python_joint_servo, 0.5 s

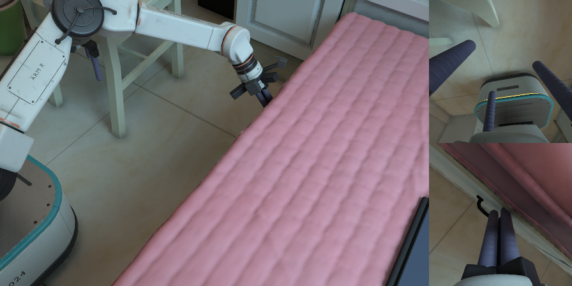R joints 117 -11 -44 71 29 -47 -8, 741 -543 340, 14 -56 -82, -5 -83 56, 8. L joints 123 20 67 104 93 88 -132, 513 -16 384, 0 0 -100, 0 -100 0, 116. Torso joints 80. Camera -46 -853 1179, 54 35 -77, 57 -82 2
right.servo_j([2.035, -0.194, -0.769, 1.244, 0.510, -0.814, -0.132])
right.gripper.move(0.008)
left.servo_j([2.151, 0.349, 1.166, 1.819, 1.619, 1.532, -2.304])
left.gripper.move(0.116)
torso.move(0.080)

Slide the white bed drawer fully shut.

right.servo_j([2.104, -0.184, -0.703, 1.263, 0.538, -0.862, -0.148])
right.gripper.move(0.043)
left.servo_j([2.152, 0.352, 1.165, 1.822, 1.619, 1.532, -2.304])
